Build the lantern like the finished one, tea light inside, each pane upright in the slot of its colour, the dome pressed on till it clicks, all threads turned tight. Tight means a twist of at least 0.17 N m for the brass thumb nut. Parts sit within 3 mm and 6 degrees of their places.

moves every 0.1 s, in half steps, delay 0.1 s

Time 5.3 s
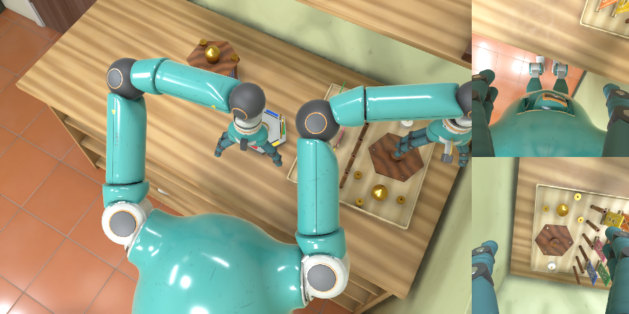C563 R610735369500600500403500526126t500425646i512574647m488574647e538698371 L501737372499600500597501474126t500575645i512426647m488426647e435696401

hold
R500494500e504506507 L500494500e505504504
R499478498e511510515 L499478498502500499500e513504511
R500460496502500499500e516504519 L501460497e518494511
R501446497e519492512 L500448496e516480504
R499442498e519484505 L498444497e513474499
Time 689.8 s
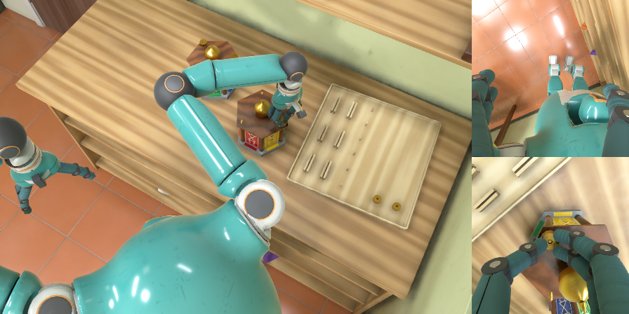C563 R527773421496600500402496480006t500488646i512512647m488510646e459708399 L396719344500600499588501547126t500575645i512426647m488426647e337686305

R500508500500620500500e494522501
R500510500498620501500m500503502e491524501
R500510500498620501500e493522500
R500508500497620499500t500500501e488520495
R500508500497620499500
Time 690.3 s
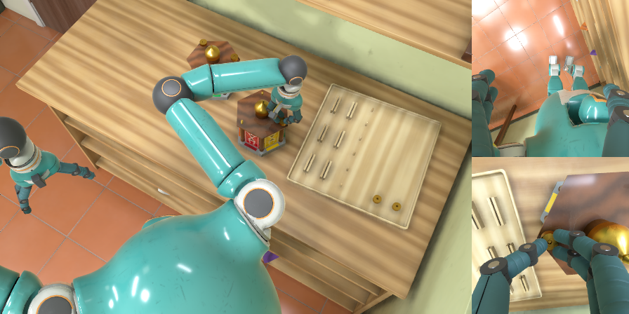C563 R527773421497600503429495571006t500488645i512512647m488510646e457712398 L396719344500600499588501547126t500575645i512426647m488426647e337686306

R500510500500620500500m500504502
R500510500500620500500
R500510500498620501500
R500510500498620501500m500504502e494518497
R500510500498620501500
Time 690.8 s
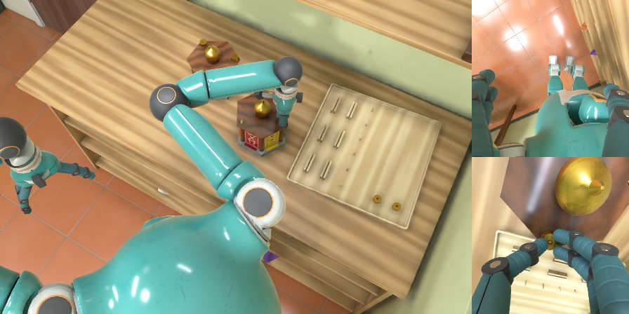C563 R527773421502600504540495591005t500488646i512512647m488511646e454716397 L396719344500600499588501547126t500575645i512426647m488426647e337686306

R500510500498622501500
R500510500498612501500t500499500m500504502
R500510500500570500500
R499510498500528500500
hold
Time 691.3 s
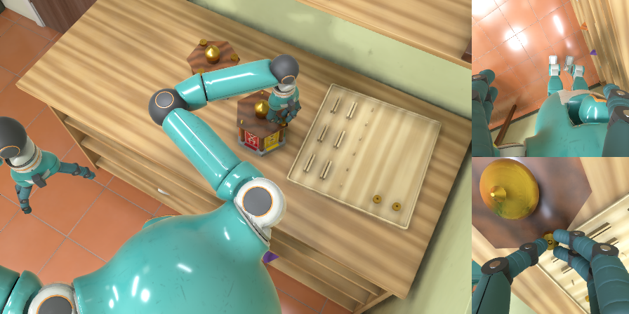C563 R527773421505600503587495549005t500488645i512512647m488511646e453720396 L396719344500600499588501547126t500575645i512426647m488426647e337686306

hold
R499504498t500499500m500504502
R499498498499494503500
R502498499499456503500m500504502e504484502
R502498499498414501500
R499498498500392500500m500499499
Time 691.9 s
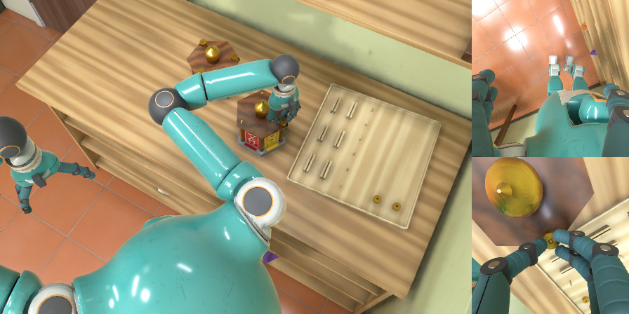C563 R527773421503600503567496574008t500487645i512512647m488515648e454718397 L396719344500600499588501547126t500575645i512426647m488426647e337686306

R499500498500386500500m500497498e505480501
R502500499500388500500
R503500501500388500500m500498499
R501500502500388500500e509482504
R500500500499386498500
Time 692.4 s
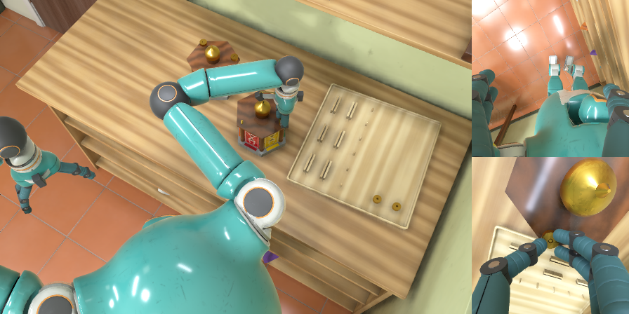C563 R527773421499600505479495598007t500487645i512512647m488512647e456713398 L396719344500600499588501547126t500575645i512426647m488426647e337686305

R502500499499386498500
R502502499500388500500e509478504
R501500502500388500500
R501500502500386500500
R501500502499386498500
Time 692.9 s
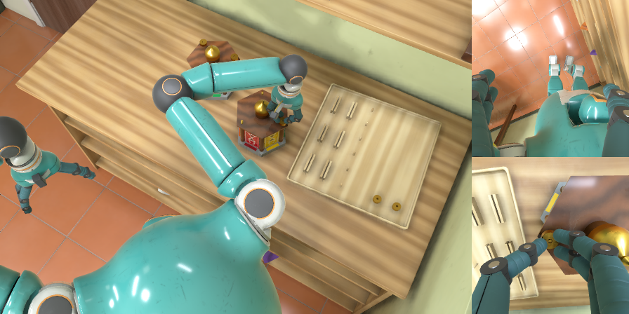C563 R527773421496600502405496530007t500487645i512512647m488511647e458708398 L396719344500600499588501547126t500575645i512426647m488426647e337686306

R500500500499388498500e506482499
R500500500500388500500
R499500503500388500500
R501500502499388498500e500478493
R498500501500388500500
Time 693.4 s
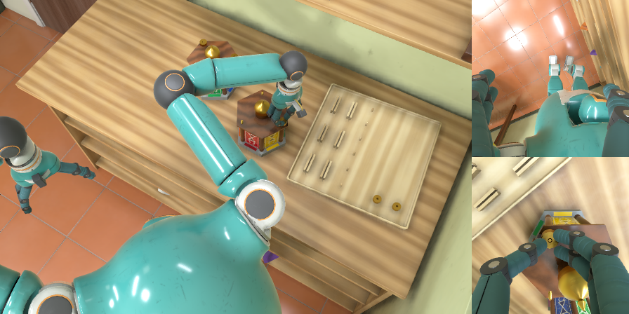C563 R528773421497600497427496432007t500487645i512512647m488511647e459703398 L396719344500600499588501547126t500575645i512426647m488426647e337686306

R498500501500388500500
R498502501500388500500
R498500501500388500500
R500500500499388498500e503472489
R500500500499388498500
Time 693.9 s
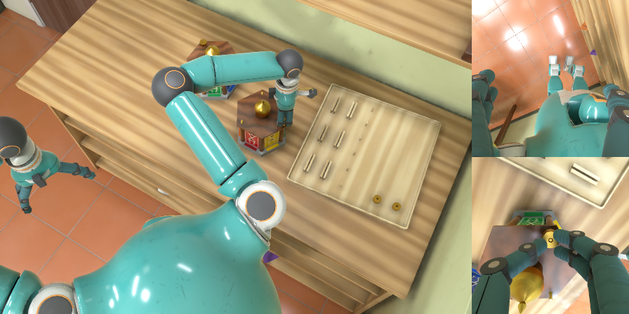C563 R527773421501600496522496403007t500487645i512512647m488511647e459697395 L396719344500600499588501547126t500575645i512426647m488426647e337686306

R499500498500386500500
R500500500500386500500
R498502501500396500500
R499506498500434500500
R499510498500482500500
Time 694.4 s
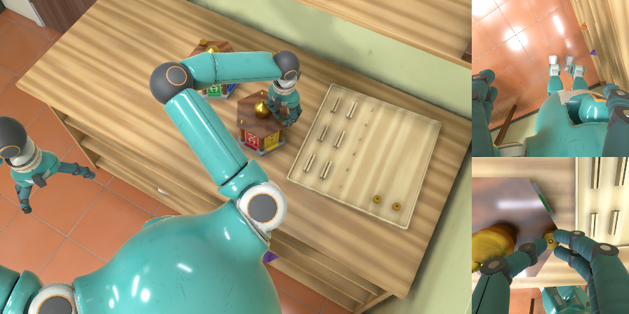C563 R527774421504600499595496468007t500487645i512512647m488511646e461690393 L396719344500600499588501547126t500575645i512426647m488426647e337686306

R500508500500534500500
R499506503498574501500t500501500e496520509
R501506502498592501500m500501501
R500506500500596500500t500503499i500497499m500499500
R500508500500596500500t500508496i500493497m500495498
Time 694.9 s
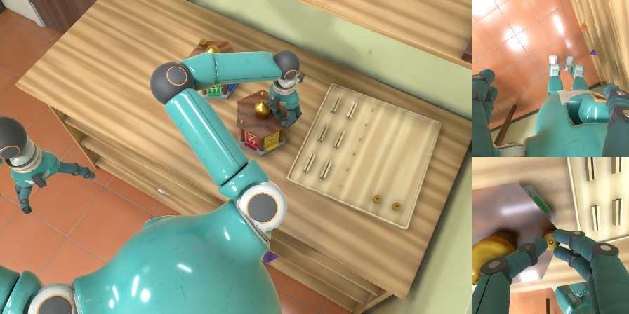C563 R527774421503600496560495420006t500488645i512511647m488511646e460695394 L396719344500600499588501547126t500575645i512426647m488426647e337686306

R500508500501590502500t500511495i500490496m500492497
R498506501501558502500i500492497
R497506499500524500500t500511495i500490496m500494498
Rt500510496
Rt500508496i500491496m500499500
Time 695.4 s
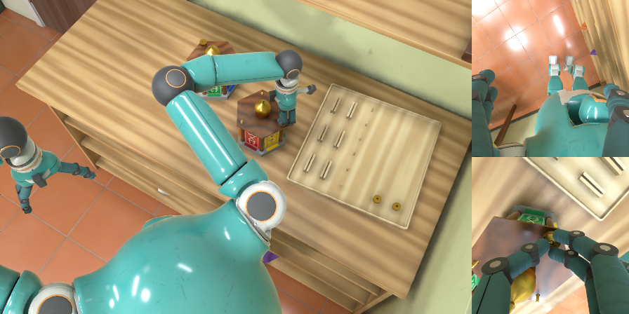C563 R528774422501600496521496402000t500491644i512511646m488503643e459698396 L396719344500600499588501547126t500575645i512426647m488426647e337686306

R499504498498504501500t500506498i500493497m500502501
R499504498498516501500t500505499i500494498m500503502
R498504497500532500500t500504499m500504502
R498506497500538500500t500503499i500495498
R498506497498540501500t500501499i500496499m500503501
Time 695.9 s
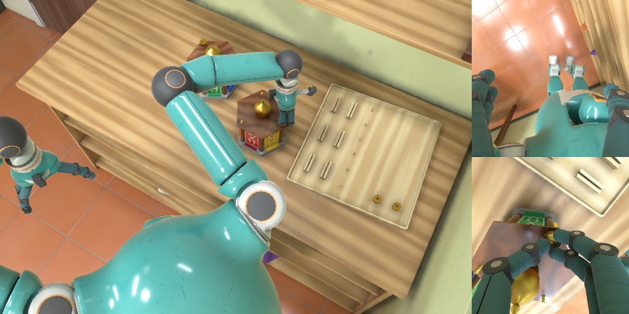C563 R528774422501600496507496400001t500491644i512511647m488505644e459699396 L396719344500600499588501547126t500575645i512426647m488426647e337686306

R498506497498540501500i500497499m500504501
R497506499498540501500t500499500i500498499
R497504499498540501500m500504501
R497504499499540503500t500502500i500496499m500502501
R497504499501540502500t500505498i500494498m500499500
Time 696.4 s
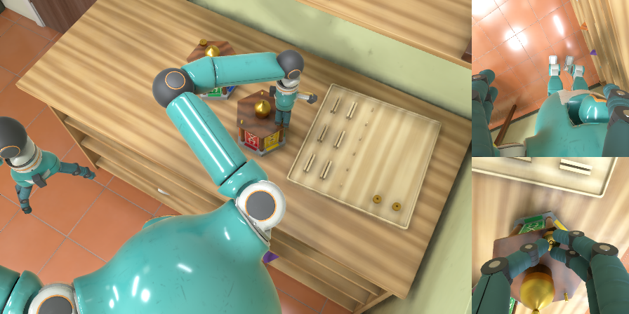C563 R528774421499600496472496404002t500490644i512511646m488507644e460702397 L396719344500600499588501547126t500575645i512426647m488426647e337686306

R497504499500540500500t500508497i500492497m500497499
R497506499498540501500t500507497i500493497m500498499e502506503
R497506499498540501500t500506498m500499500
R497504499500540500500t500505499i500495498m500501501
R497504499500540500500t500504499m500502501
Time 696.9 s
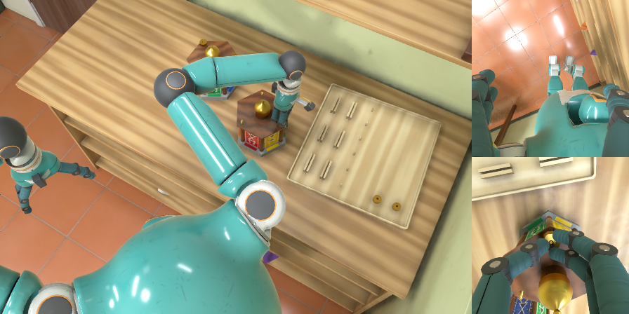C563 R528774421498600497438496422001t500490644i512511647m488506644e460703398 L396719344500600499588501547126t500575645i512426647m488426647e337686305

R497506499499540503500t500503499i500496498m500502501
R497506499499540503500t500501499i500497499m500503501
R496506500498542501500m500503501
R496506500500540500500t500499500i500498499m500504501
R496504500500540500500t500501500i500497499m500503501
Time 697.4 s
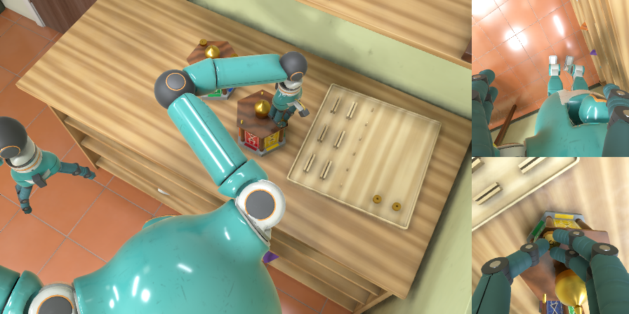C563 R528774421497600498416496446001t500490644i512511646m488506644e459705398 L396719344500600499588501547126t500575645i512426647m488426647e337686306

R498504501499540503500t500503499i500496498m500501500
R498504501499540503500t500507498i500494498m500499500
R498504501500538500500t500508497i500493497m500498499
R497504502500524500500m500497499
Rt500506497m500499499
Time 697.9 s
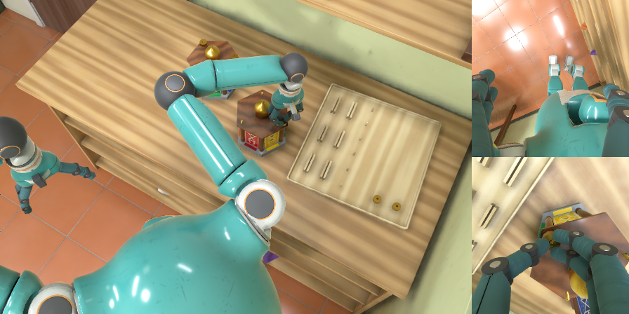C563 R528774421496600499403496478001t500490644i512511646m488506644e459707399 L396719344500600499588501547126t500575645i512426647m488426647e337686305

Rt500505498i500494498m500500501
Rt500504498i500495498m500502501
hold
R497496502t500500499i500499499m500505501
R497490502500494500500t500493501i500506500m500511502e500486496
R498490504502458496500t500488501i500511500m500514502
R501496502503420494500m500512501
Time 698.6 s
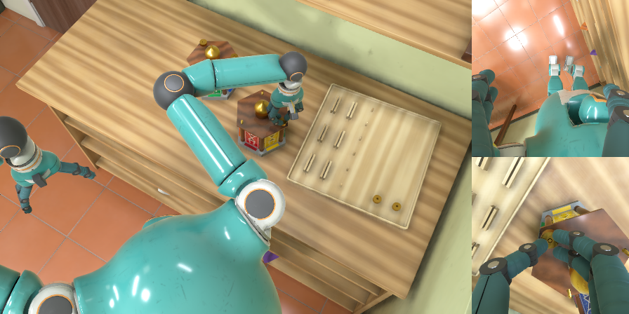C563 R527773421498600500409498458018t500482645i512517646m488517646e458705398 L396719344500600499588501547126t500575645i512426647m488426647e337686306

R500500500501402495500i500507501
R498500501501396497500t500497500e499476491
R498500501500396500500i500502500
R500500500500396500500
R500500500500394500500
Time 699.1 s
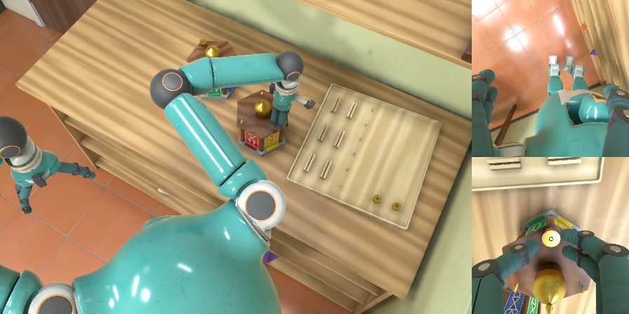C563 R527773421500600500484500401027t500477645i512522646m488522646e458700396 L396719344500600499588501547126t500575645i512426647m488426647e337686306

R498500501500396500500
R498500501500396500500e508472493
R498502501500404500500
R500508500500440500500
R500516500
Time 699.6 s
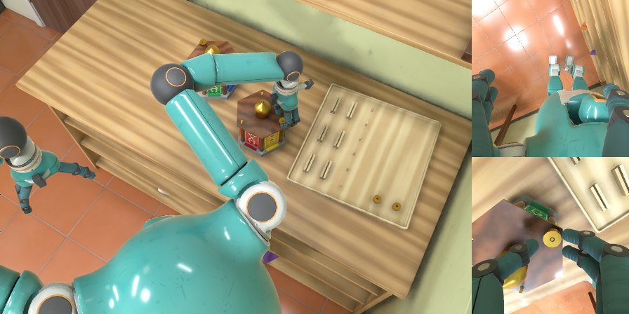C563 R527773422500600500555500416028t500477645i512522646m488522646e460694395 L396719344500600499588501547126t500575645i512426647m488426647e337686306

R500518500
R500516500500500500500
R502510499
hold
R500500500
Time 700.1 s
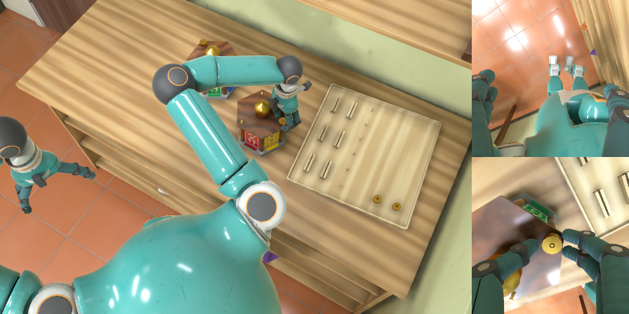C563 R527777422500600500556500417028t500477645i512522646m488522646e461696396 L396719344500600499588501547126t500575645i512426647m488426647e337686306

hold
Rt500504500i500496500m500496500
Ri500495500
R500498500t500504500m500496500
Rt500504500i500495500m500496500
Rt500502500i500499500m500499500
R500500500500506500500t500505499i500496499m500496499
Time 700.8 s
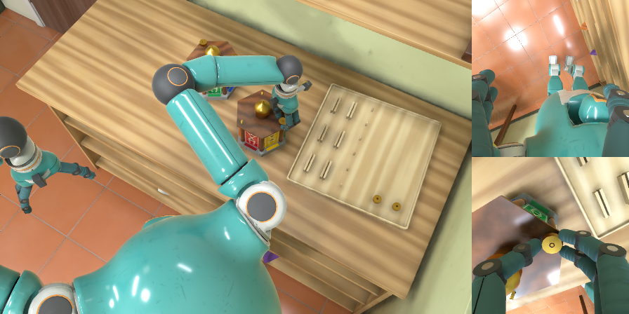C563 R527776421500600500556500417018t500482645i512517647m488518647e460696396 L396719344500600499588501547126t500575645i512426647m488426647e337686306

R500502500500512500500t500513494i500490496m500490496
R500502500500514500500t500520491i500485494m500484494
R500502500500514500500
R500502500500514500500i500485495m500485495
R500502500500514500500t500518492
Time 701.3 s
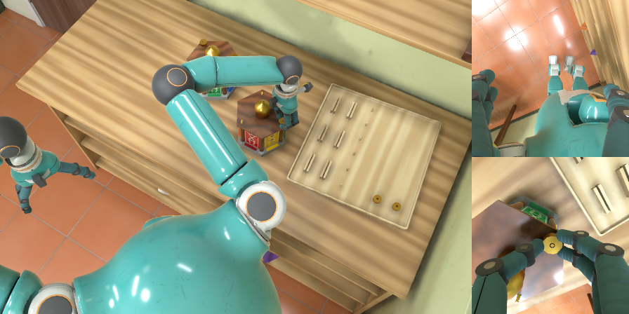C563 R527777422500600500545500411013t500485644i512515646m488515646e460697396 L396719344500600499588501547126t500575645i512426647m488426647e337686306

R500502500500514500500m500486495
R500502500500514500500i500486494
R500502500500514500500
R500502500500514500500
R500502500500512500500
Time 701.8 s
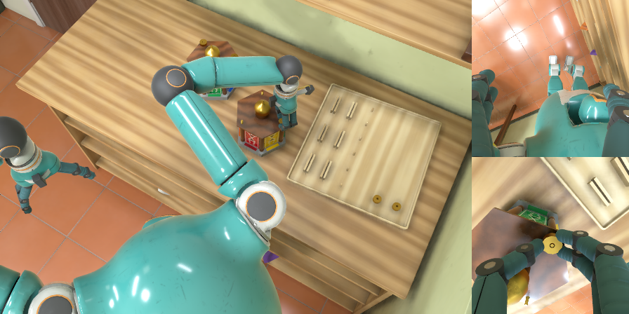C563 R527777422500600500535500406013t500485644i512514646m488515646e460698396 L396719344500600499588501547126t500575645i512426647m488426647e337686306

R500502500500512500500
R500502500500514500500
R500502500500514500500
R500502500500514500500
R500502500500514500500
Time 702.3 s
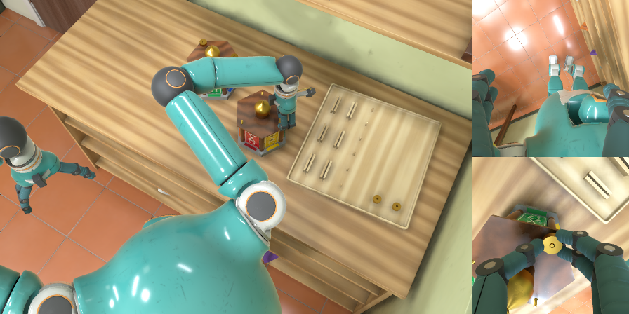C563 R527777422500600500523500403013t500484644i512514646m488515646e459699396 L396719344500600499588501547126t500575645i512426647m488426647e337686306

R500502500500514500500
R500500500500514500500
R500500500500514500500
R500502500500514500500
R500502500500514500500
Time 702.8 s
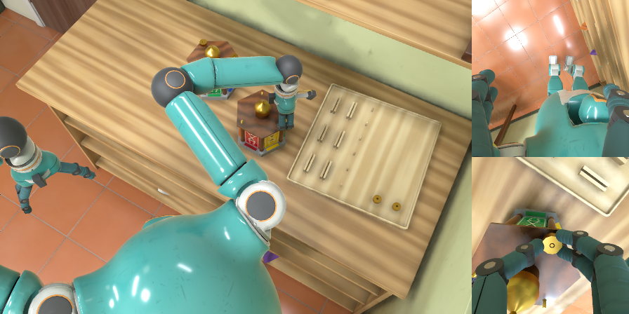C563 R527777422500600499508499400013t500484644i512514646m488515646e459700396 L396719344500600499588501547126t500575645i512426647m488426647e337686306

R500502500500514500500
R500502500500514500500
R502502499500514500500
R502502499500514500500
R500502500500514500500
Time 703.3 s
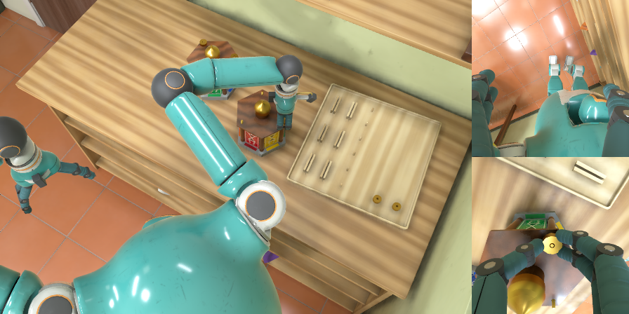C563 R527777422500600499497499400013t500484644i512514646m488515646e459701397 L396719344500600499588501547126t500575645i512426647m488426647e337686306

R499502498500514500500
R499502498500514500500
R500502500500514500500
R502500499500514500500
R502500499500514500500e502492499
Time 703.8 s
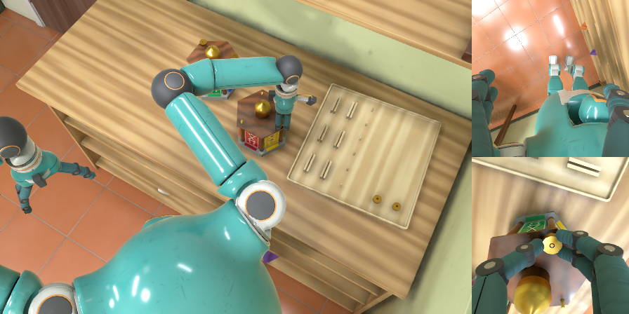C563 R527777422500600499484500401013t500484644i512514646m488515646e459702397 L396719344500600499588501547126t500575645i512426647m488426647e337686306

R500502500500514500500
R500502500500514500500
R499502498500514500500
R500502500500514500500
R500502500500514500500
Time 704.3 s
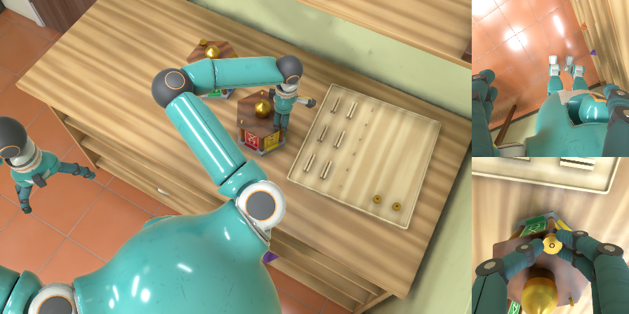C563 R527777422500600500471500404013t500484644i512514646m488515646e459701397 L396719344500600499588501547126t500575645i512426647m488426647e337686306

R500500500500514500500
R500500500500514500500
R500502500500514500500
R499502498500514500500
R500500500500514500500
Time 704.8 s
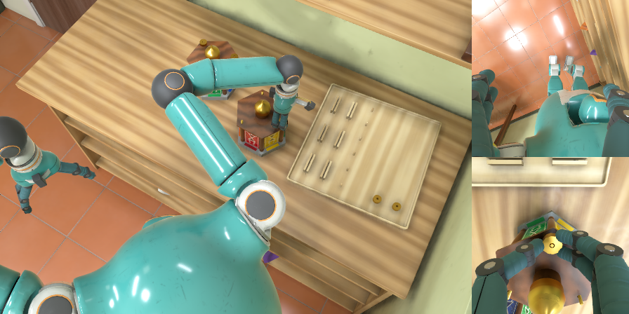C563 R527777422500600499458500409013t500484644i512514646m488515646e459702397 L396719344500600499588501547126t500575645i512426647m488426647e337686306

R500502500500514500500
R500502500500514500500
R500500500500514500500
R500502500500514500500
R499502498500514500500
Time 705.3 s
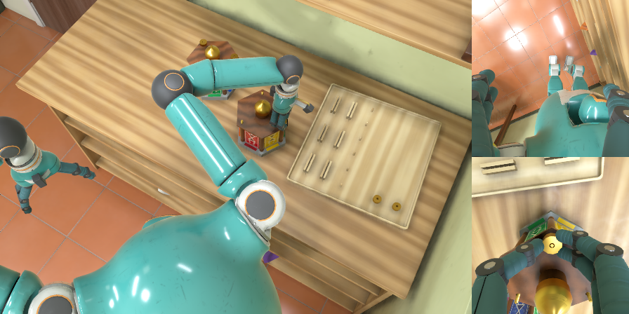C563 R528777422500600499446499416013t500484644i512514646m488515646e459703397 L396719344500600499588501547126t500575645i512426647m488426647e337686306

R499500498500514500500
R500502500500514500500
R500502500500516500500
R499500498500516500500
R499500498500514500500
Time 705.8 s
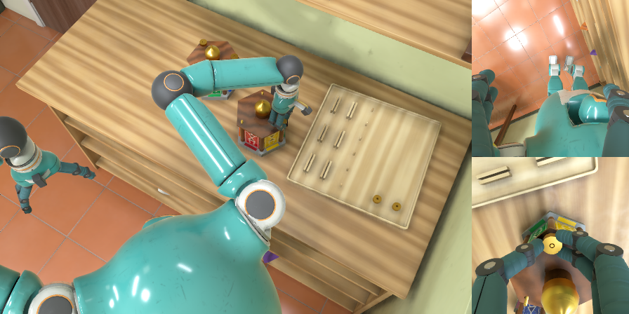C563 R528777421500600499436500423013t500484644i512514645m488515646e458704397 L396719344500600499588501547126t500575645i512426647m488426647e337686306

R499502498500514500500
R499502498500514500500
R500500500500514500500
R500500500500514500500
R499500498500514500500
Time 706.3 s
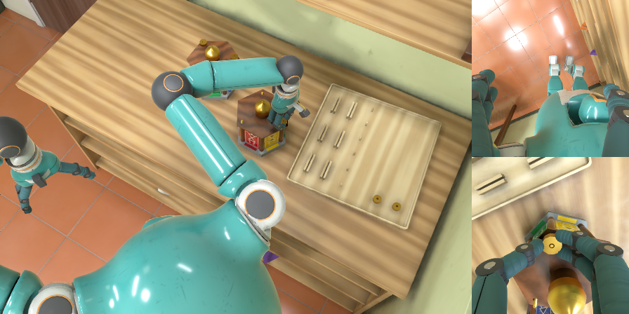C563 R528777421500600499426499433012t500484644i512514645m488515646e458705397 L396719344500600499588501547126t500575645i512426647m488426647e337686306

hold
hold
R500500500500506500500
R500500500500510500500
R500500500500512500500
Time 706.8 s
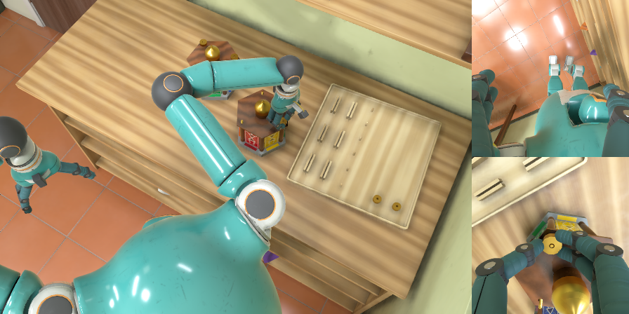C563 R528777421500600499422500437012t500484644i512514645m488515646e458705397 L396719344500600499588501547126t500575645i512426647m488426647e337686306

R500500500502510499500
R500500500502510499500
R500500500500512500500
R500500500500512500500
R500500500500512500500t500519491i500488495
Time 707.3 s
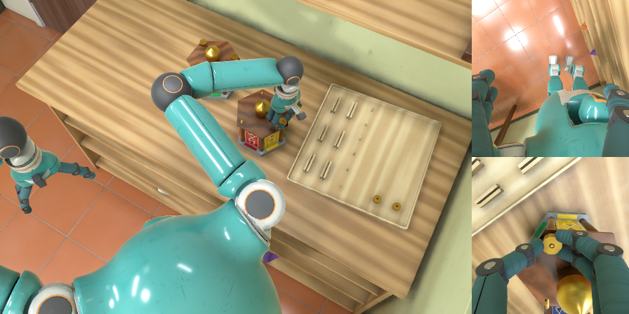C563 R528777421500600500416500446012t500484644i512514645m488515646e458706397 L396719344500600499588501547126t500575645i512426647m488426647e337686306

R500500500500512500500
R500500500500512500500
R500500500500510500500
R500500500500510500500
R500500500500512500500
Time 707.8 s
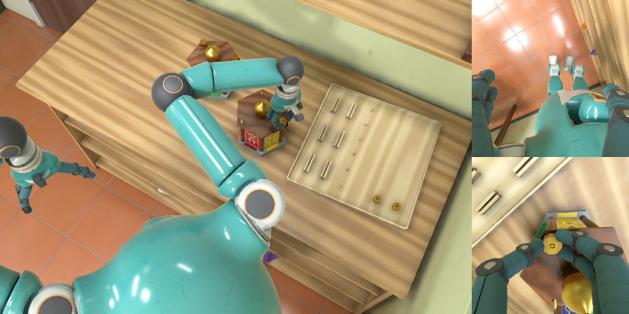C563 R528777421500600500412500453012t500484644i512514645m488515646e458706397 L396719344500600499588501547126t500575645i512426647m488426647e337686306

R500500500500512500500
R500500500500508500500
R500500500500506500500
R500500500500506500500
hold
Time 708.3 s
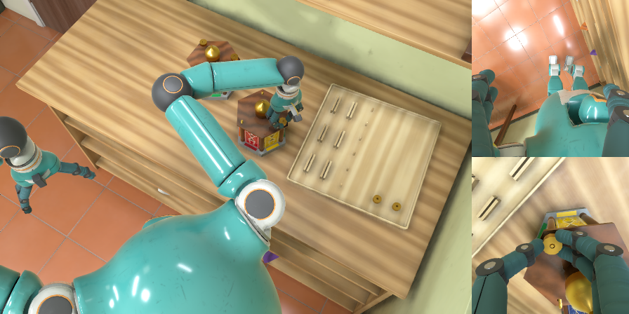C563 R528777421500600500408500461012t500485644i512514645m488515646e458707398 L396719344500600499588501547126t500575645i512426647m488426647e337686306

R500500500500504500500
R500500500500504500500
R500500500500506500500
hold
R500500500500504500500i500488496m500485494
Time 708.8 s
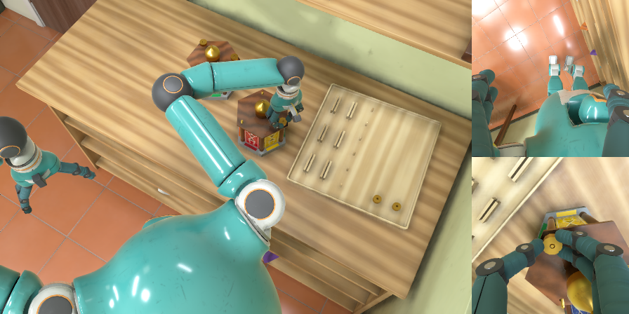C563 R528777421500600500407500463012t500485644i512514645m488515646e458707398 L396719344500600499588501547126t500575645i512426647m488426647e337686306

R500500500500504500500
R500500500500506500500
R500500500500506500500
R498500501500508500500
R498500501500510500500
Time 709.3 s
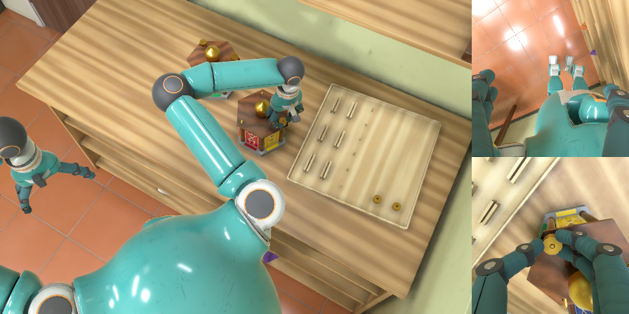C563 R528777421499600500405499468012t500485644i512513646m488515646e458707398 L396719344500600499588501547126t500575645i512426647m488426647e337686306

hold
hold
R500500500500506500500
R500500500500510500500
R500500500500512500500
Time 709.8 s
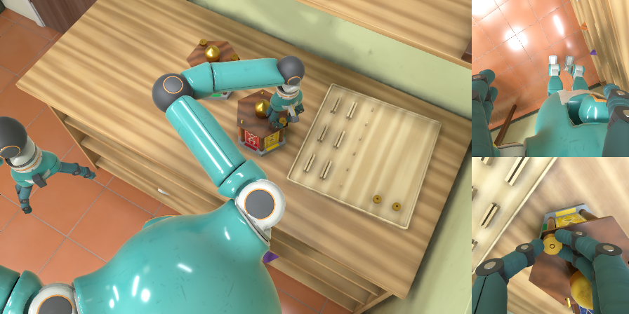C563 R528777421499600500404499472012t500485644i512513646m488516646e458707398 L396719344500600499588501547126t500575645i512426647m488426647e337686306

R498500501500512500500
R498500501500510500500
R500500500502510499500
hold
R498500501499504498500
